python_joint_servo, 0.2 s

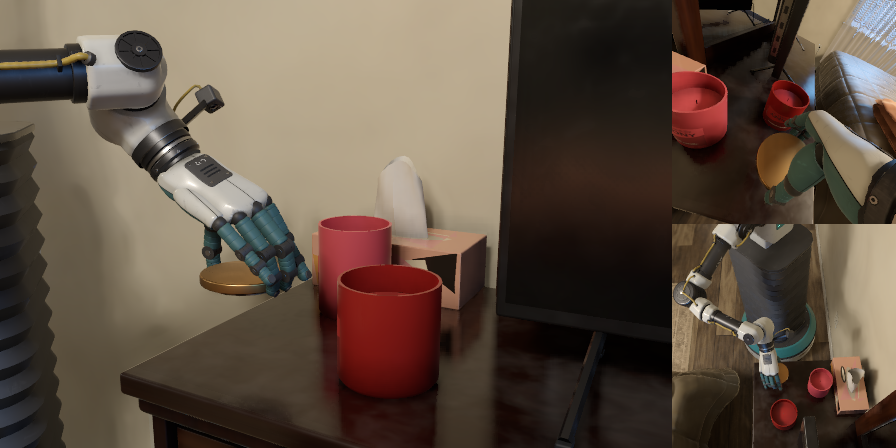R joints -2 66 105 -147 64 -104, 455 -438 97, 24 12 -96, 65 -76 6, 96, tips 9 -11 122, 22 108 123, 3 95 126, -13 93 123, -30 109 99. Torso joints 348. Camera 359 -1141 308, 25 94 -22, 97 -26 0
arm.servo_j([-0.035, 1.157, 1.837, -2.571, 1.110, -1.821])
arm.gripper.move(0.096)
arm.move_thumb(0.009, -0.011, 0.122)
arm.move_index(0.022, 0.108, 0.123)
arm.move_middle(0.003, 0.095, 0.126)
arm.move_ring(-0.013, 0.093, 0.123)
arm.move_little(-0.030, 0.109, 0.099)
torso.move(0.348)

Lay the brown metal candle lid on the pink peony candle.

arm.servo_j([-0.033, 1.157, 1.835, -2.567, 1.106, -1.827])
arm.gripper.move(0.083)
arm.move_thumb(0.006, 0.007, 0.124)
arm.move_index(0.022, 0.112, 0.121)
arm.move_middle(0.004, 0.082, 0.125)
arm.move_ring(-0.012, 0.080, 0.123)
